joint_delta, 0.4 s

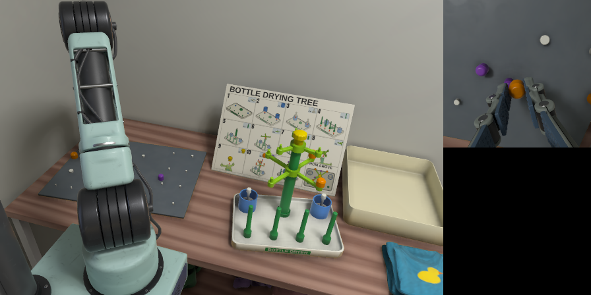R joints -34 44 1 87 -2 49 3, 491 321 69, 1 -1 -100, -56 83 -1, 22. Torso joints 340. Base. Camera -325 -262 747, 80 19 -57, 27 -96 5

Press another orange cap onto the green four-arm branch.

R546370486679518455505478 B500500500
